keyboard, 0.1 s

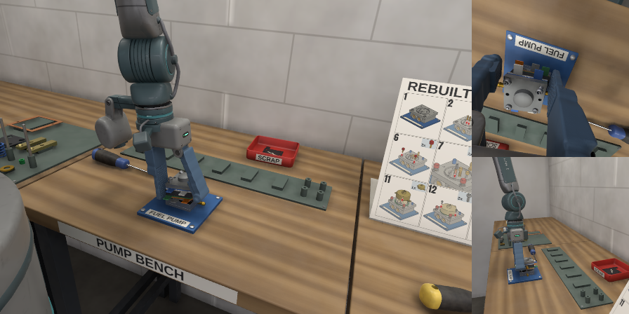R -116 335 523, 9 99 -4, -91 10 39, 72. Base. Camera 372, 3 43 90, 100 -7 0

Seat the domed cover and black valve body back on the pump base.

-
